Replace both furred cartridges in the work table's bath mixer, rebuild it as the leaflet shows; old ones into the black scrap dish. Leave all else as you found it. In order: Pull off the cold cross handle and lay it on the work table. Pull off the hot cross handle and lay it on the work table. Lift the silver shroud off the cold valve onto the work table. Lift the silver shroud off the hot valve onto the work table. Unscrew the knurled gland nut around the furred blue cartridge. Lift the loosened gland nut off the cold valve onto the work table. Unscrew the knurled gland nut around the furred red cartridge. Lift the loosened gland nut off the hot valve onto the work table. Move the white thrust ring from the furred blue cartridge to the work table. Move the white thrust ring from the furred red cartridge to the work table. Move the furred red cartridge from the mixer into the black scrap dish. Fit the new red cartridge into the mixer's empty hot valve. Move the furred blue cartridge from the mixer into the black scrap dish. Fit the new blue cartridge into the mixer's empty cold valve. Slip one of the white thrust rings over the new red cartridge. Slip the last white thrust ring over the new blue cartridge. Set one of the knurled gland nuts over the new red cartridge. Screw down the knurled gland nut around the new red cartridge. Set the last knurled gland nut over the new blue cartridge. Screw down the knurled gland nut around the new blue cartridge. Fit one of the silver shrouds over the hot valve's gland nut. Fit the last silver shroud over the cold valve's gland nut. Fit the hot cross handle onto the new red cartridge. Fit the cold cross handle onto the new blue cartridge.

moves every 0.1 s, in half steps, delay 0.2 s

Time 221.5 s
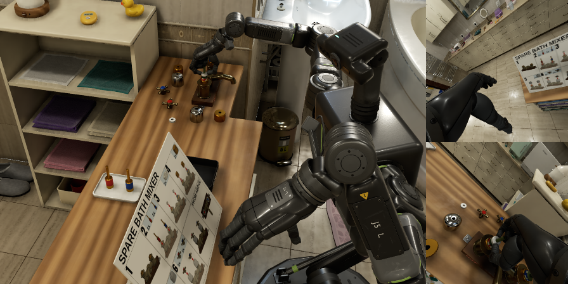C539 R493733626500600500400500503008t518530607i518561609m506544569r490540562l479539555e594695620 L517658373500600500599500515096t515512623i521394624m504394625r487393622l472396602e578673352

R498428497
R496454486m500500497r500501498l500501498
R488482472
R480514451
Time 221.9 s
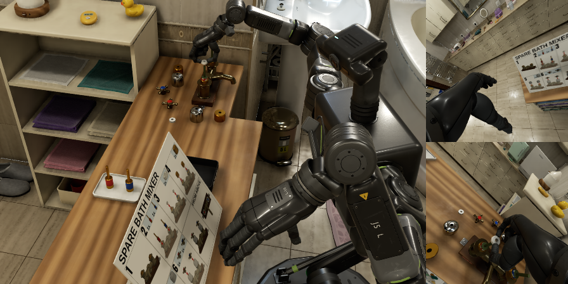C539 R493720625500600500400500503008t518530607i520562609m506544566r490540559l479540553e591696620 L517658373500600500599500515096t515512623i521394624m504394625r487393622l472396602e578673352

R473536435m500501498r500501499l500501499
R467550422
R465556414
R463558410r499501499l500501500
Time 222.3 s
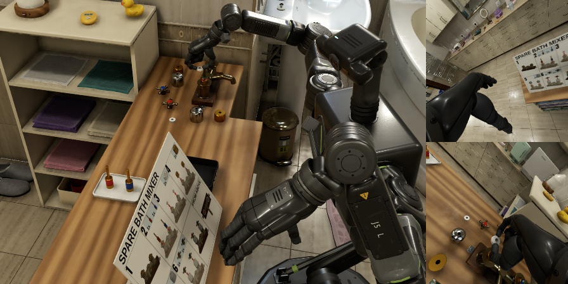C539 R488724615500600500400500503008t519530607i520562609m506545563r490541557l478541551e588695621 L517658373500600500599500515096t515512623i521394624m504394625r487393622l472396602e578673352

R463558410
R464558412
R466556415
R474552432501502502500
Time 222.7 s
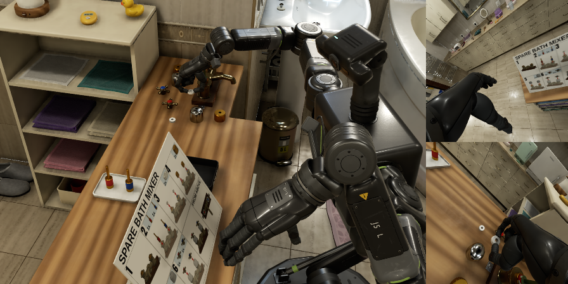C539 R481737596500600500400500503008t519530607i520562609m506545562r490542556l478542551e580694621 L517658373500600500599500515096t515512623i521394624m504394625r487393622l472396602e578673352

R480552451
R491554473
R497556490
R499554498
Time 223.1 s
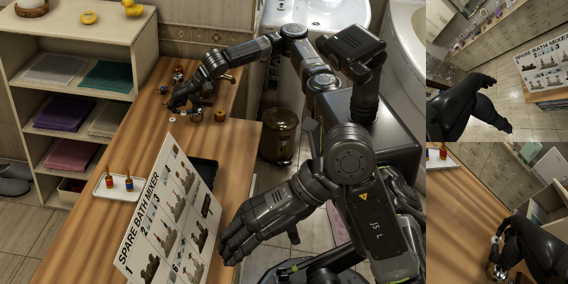C539 R475749583500600500400500504008t519530607i520562609m506545562r490542556l478542551e570695620 L517658373500600500599500515096t515512623i521394624m504394625r487393622l472396602e578673352

R500552500
R500538500
R503524501
hold
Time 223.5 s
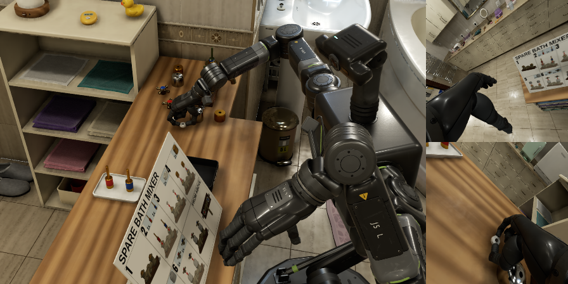C539 R475760582500600500400500504008t519530607i520562609m506545562r490542556l478542551e567695620 L517658373500600500599500515096t515512623i521394624m504394625r487393622l472396602e578673352

R502502499
hold
hold
Rt500507497i501490495
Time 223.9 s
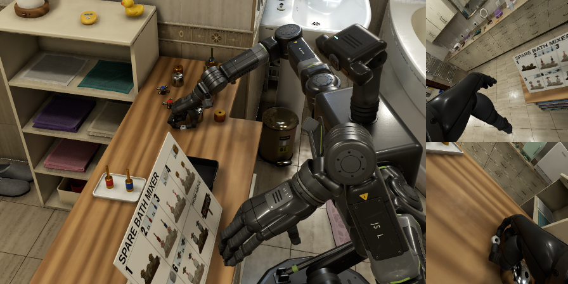C539 R475762582500600500400500504008t519530607i520562609m506545562r490542556l478542551e567696620 L517658373500600500599500515096t515512623i521394624m504394625r487393622l472396602e578673352

Rt500502499i500496498
Rt500499500i500501500
Rt500498500
Rt500497500i500502500
Rt500497500i500502500
Rt499495500i499508500m500500502r500499501l500499501
Rt498491501i498513500m500499506r500499504l500500503
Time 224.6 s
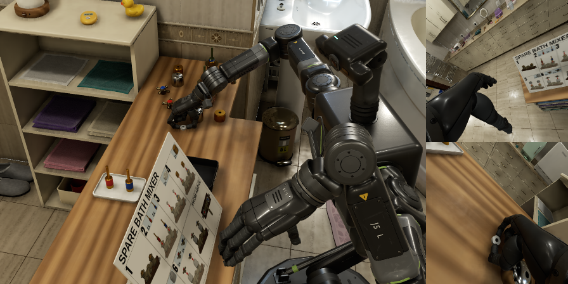C539 R475762582500600500400500504011t519528607i520563609m506545562r490542556l478542551e567696620 L517658373500600500599500515096t515512623i521394624m504394625r487393622l472396602e578673352

Rt498495500i498513499m500498507l500499504
Ri497509499m500499507r500499507l501498506
Ri497504499m500500505
Ri499498500m500501504r500499504l500500502
